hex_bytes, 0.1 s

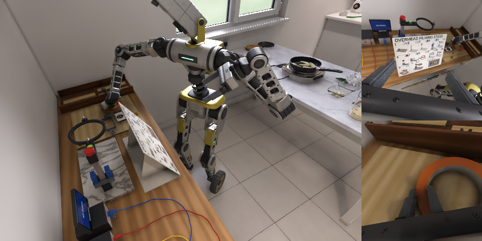R -601 813 1160, -63 69 36, 49 0 87, 24. L 76 403 666, -80 59 9, 6 -8 100, 110. Base. Camera 849, -3 64 77, 100 5 0

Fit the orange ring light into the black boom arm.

8377F47C1800800800FFF800800800800800800000800800800
